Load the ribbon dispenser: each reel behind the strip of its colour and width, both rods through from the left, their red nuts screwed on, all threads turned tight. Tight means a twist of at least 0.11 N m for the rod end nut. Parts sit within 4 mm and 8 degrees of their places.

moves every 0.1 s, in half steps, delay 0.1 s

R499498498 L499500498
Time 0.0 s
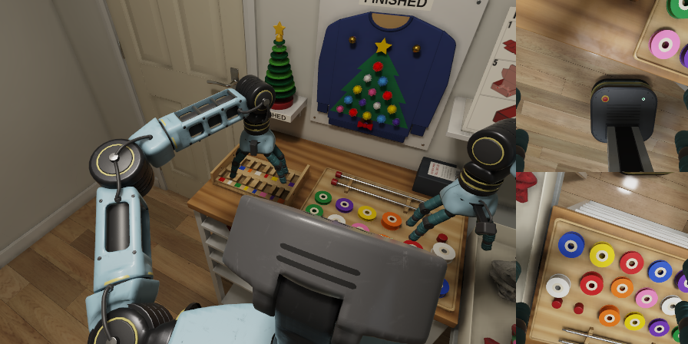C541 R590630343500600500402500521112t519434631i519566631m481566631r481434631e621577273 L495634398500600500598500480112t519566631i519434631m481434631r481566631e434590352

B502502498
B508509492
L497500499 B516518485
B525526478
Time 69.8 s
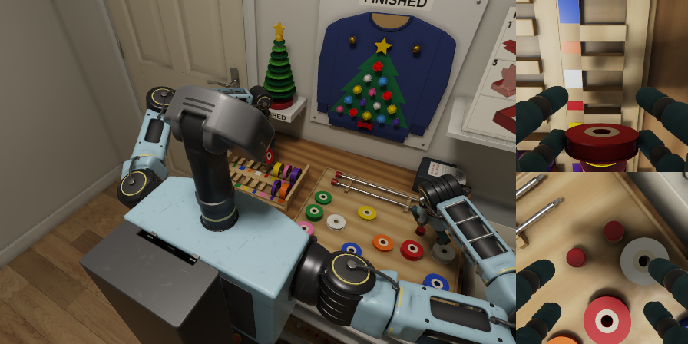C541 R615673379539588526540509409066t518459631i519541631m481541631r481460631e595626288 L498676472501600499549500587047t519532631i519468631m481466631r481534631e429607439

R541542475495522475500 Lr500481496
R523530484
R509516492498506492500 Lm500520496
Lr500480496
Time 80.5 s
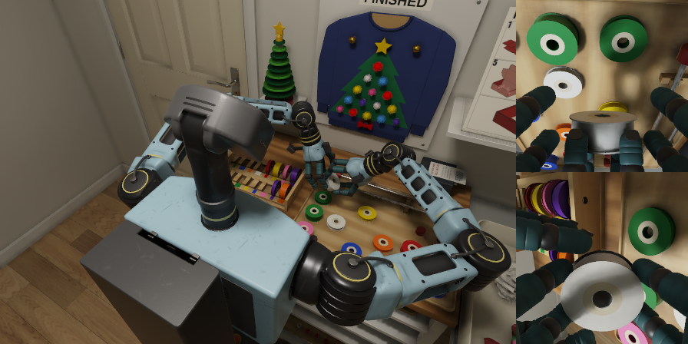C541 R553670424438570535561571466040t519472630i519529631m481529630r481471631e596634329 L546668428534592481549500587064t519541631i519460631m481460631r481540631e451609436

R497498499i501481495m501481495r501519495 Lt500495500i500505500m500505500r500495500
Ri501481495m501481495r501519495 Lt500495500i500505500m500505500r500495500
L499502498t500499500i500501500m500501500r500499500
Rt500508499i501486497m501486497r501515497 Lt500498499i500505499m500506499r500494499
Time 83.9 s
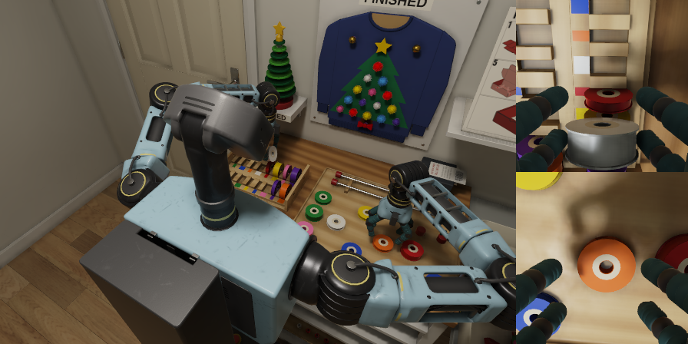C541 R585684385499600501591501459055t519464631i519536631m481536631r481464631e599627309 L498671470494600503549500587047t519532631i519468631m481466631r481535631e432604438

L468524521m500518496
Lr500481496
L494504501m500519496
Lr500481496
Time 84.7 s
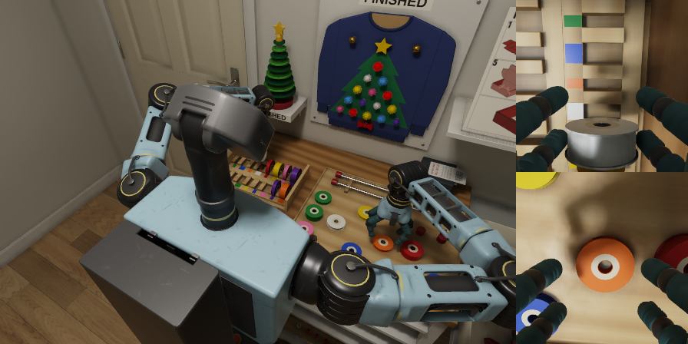C541 R585685385500600500591500459055t519464631i519536631m481536631r481464631e599627309 L491675476486599508549500587047t519532631i519468631m481466631r481534631e431605438

R506536499 L501528497m500521495r500478496
R504542500 L502534499m500522495
R502542499t500505500i500495500m500495500r500505500 L501532497
R499540498 L499528498r500477495
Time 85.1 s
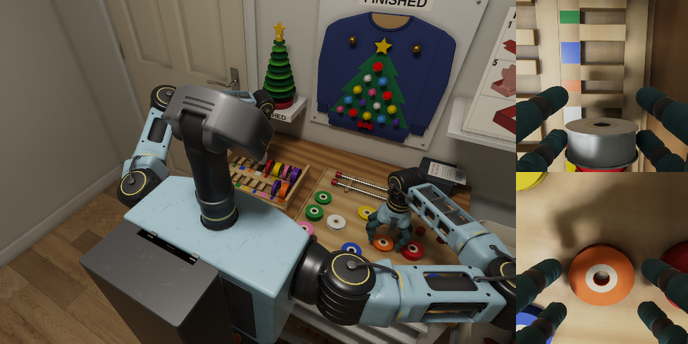C541 R586691385500600500591500459055t519464631i519536631m481536631r481464631e599628309 L492680476486599508549500587047t519532631i519468631m481466631r481534631e432606439

R497532499t500505500i500495500m500495500r500505500 L497520499m500523495
Rt500504500i500495500m500495500r500505500 L497514499r500476495
Rt500504499i500494499m500494499r500506499 L494508501
Rt500509498i500485497m500485497r500515497 L492506502m500524494
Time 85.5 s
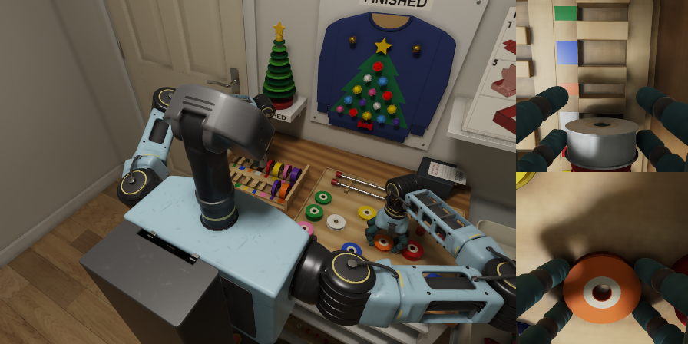C541 R586695385500600500591500459044t519470631i519530631m481531631r481469631e599630310 L492683476486599508549500587047t519532631i519468631m481466631r481534631e432608439

Rt500515497i500477494m500477494r500523494 L492504502502498503500r500475494
R499500498t500514497m500477494r500523494 L497506499504500507500m500525494
R499488498 L504508495508500514500
R499470498t499512497i500480494m500479494r500520494 L509512492511500522500m500526494r500474494
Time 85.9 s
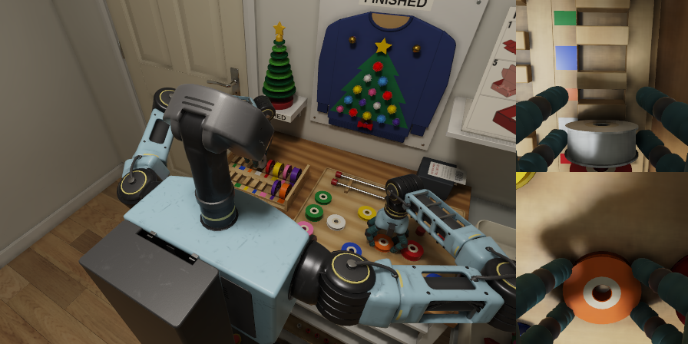C541 R586695385500600500591500459040t519472630i519529631m481529631r481471631e599630310 L491684476484598509549500587047t519532631i519468631m481466631r481534631e433609439

R492446507504500507500t499511497i500482495m500481495r500519495 L513512490513500525500t500513500i500487501m500513498r500486498
R478430522509502518500m500482495r500518495 L513512490515500526500t500515500i500485500m500509499r500491499
R458428543515504529500t500510498i500483496m500483496r500517496 L508510493512500521500i500487500m500506500r500493500
R438438565516504535500 L504508495m500504500r500495500
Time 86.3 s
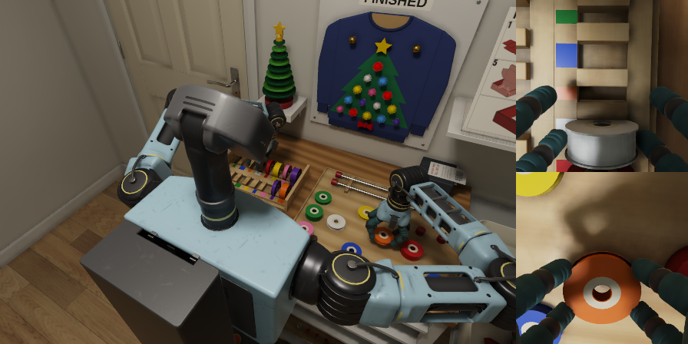C541 R584687387494600503591507458041t519472630i519529631m481529631r481471631e599628309 L493686475470594516548500588070t519544631i519458631m481465631r481535631e441609438

R424450583518504538500i500482495m500482495r500518495 Lm500502500r500498500
R415458592520504537500e497500562 Lm500501500r500500499
R413462596520504537500 Lm500498500r500502500
R413464596520504537500 Lm500497500r500504500
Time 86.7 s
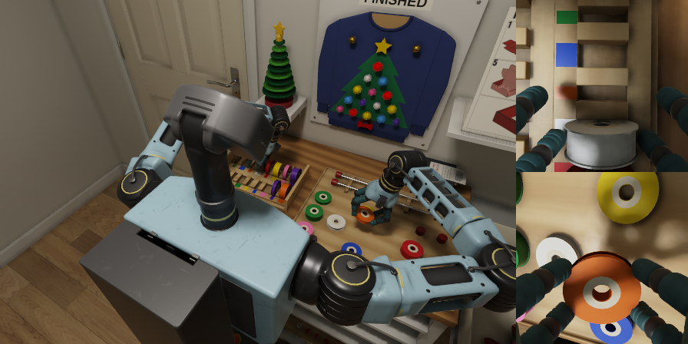C541 R571678401473595514586530458041t519472630i519529631m481529631r481471631e599628317 L493687475467593518548500588077t519547631i519454631m481464632r481536631e444609438

R412466594521506539500 Lm500495500r500505500
R411468593521506539500 Lm500492500r500507500
R407470586520506537500 L496488498m500492500r500508500
R403476579519504535500 L496468498
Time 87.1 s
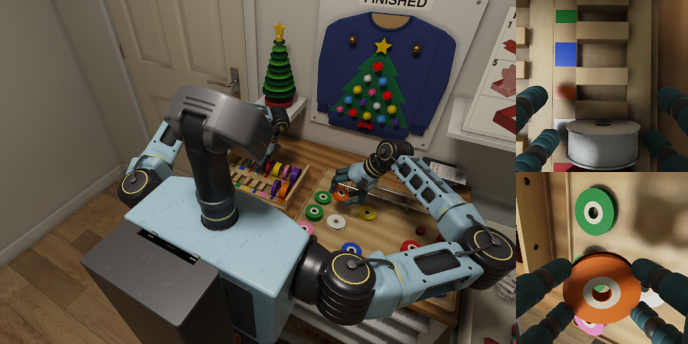C541 R554672419452584526574555461041t519472630i519529631m481529631r481471631e596631330 L493687475467593518548500587077t519547631i519453631m481457632r481543631e444609438

R408482564518504531500 L498446497497500495500
R420488550516504528500 L500426496493500488500
R442492532511504519500 L510422485489500478500
R465496516 L524428467484500470500
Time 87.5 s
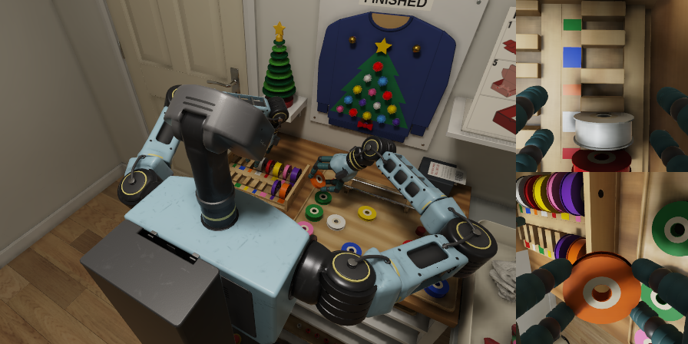C541 R540669429440573533563569465041t519472630i519529631m481529631r481471631e594635337 L494677474473595515549500587077t519547631i519453631m481454632r481546631e440605437

R484498505503502505500 L545442447481500465500t500498500i500504500m500503500r500497500
L564460427478500462500t500494500i500509500m500508500r500491500
L577472415476500460500t500498500i500502500m500501500r500498500e491498501
L582480407476500460500t500501500i500498500r500501500e496500500
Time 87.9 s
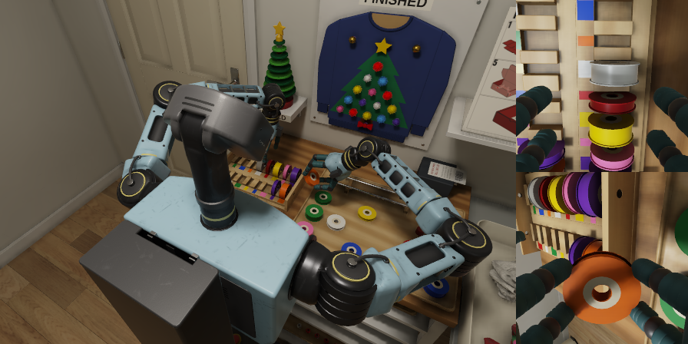C541 R538669430439571535561571465041t519472630i519529631m481529631r481471631e593635337 L502669465491599505549500587069t519543631i519458631m481458632r481542632e435603437

L584482403475500459500t500502500
L584482403475500459500
L582484407476500460500
L576484413479500461500
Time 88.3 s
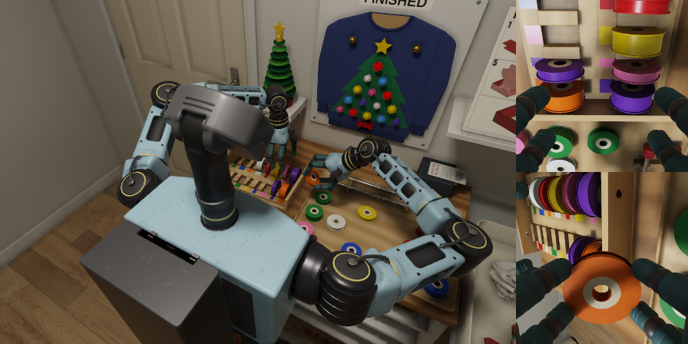C541 R538669430438571535561571465041t519472630i519529631m481529631r481471631e593635337 L519666447516598491549500587073t519545631i519455631m481456632r481544632e435604438

L566488423481500467500
L552490439485500474500
L537494457489500481500
hold
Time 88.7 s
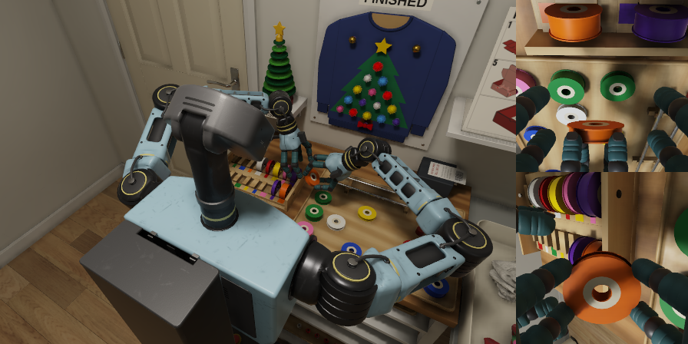C541 R538669430438571535561571465041t519472630i519529631m481529631r481471631e593635337 L528664437530594483549500587074t519545631i519455631m481456632r481544632e435606438

L507498489
hold
hold
hold
hold
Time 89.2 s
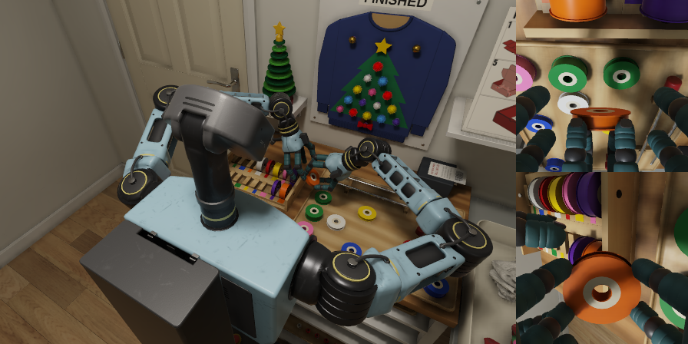C541 R538669430438571535561571465041t519472630i519529631m481529631r481471631e593635337 L530664435534592481549500587074t519545631i519455631m481456632r481544632e435606439

L500510496499500498500t500495500i500505500m500504500r500496500
L503522493
L506530490
L507530491t500498500i500504500m500503500r500497500
L507526491t500494499i500509499m500509499r500491499
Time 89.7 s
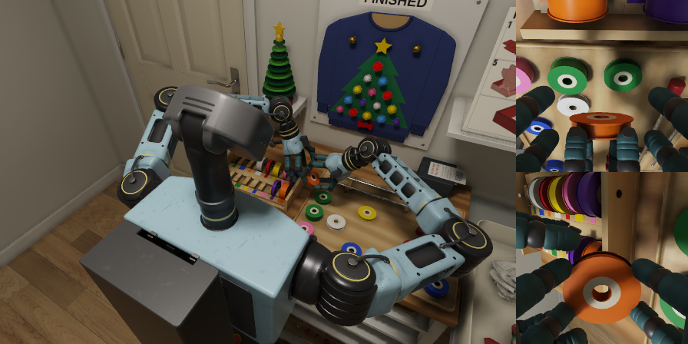C541 R538669430438571535561571465041t519472630i519529631m481529631r481471631e593635337 L531667434534592480549500587065t519540631i519459631m481459632r481541632e436608439

L508524493t500495500i500505500m500504500r500496500
Lt500495500i500505500m500505500r500495500
L502508496t500499500i500502500m500502500r500498500
Lt500496499i500507499m500507499r500492499
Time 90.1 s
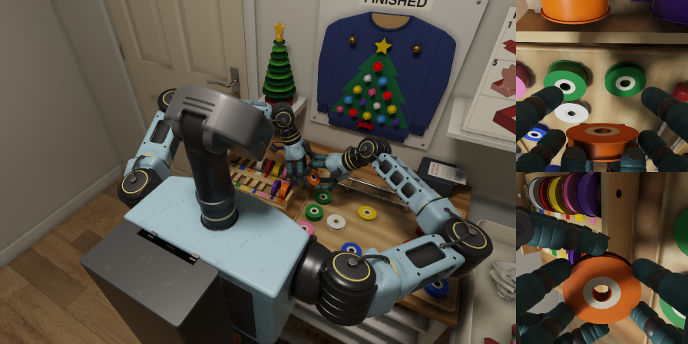C541 R538669430438571535561571465041t519472630i519529631m481529631r481471631e593635337 L532671433534592480549500587054t519535631i519465631m481464631r481537631e437610439

Rt499508499i501487497m501486497r501514497 Lt500493499i500511498m500513498r500487498
Rt500503499i500495499m500495499r500505499 Lt500493499i500512498m500514498r500485498
Rt500499500i500501500m500501500r500499500 Lr500486498
Rt500497500i500503500m500503500r500497500 Lt500503501i500493501m500503500r500496500
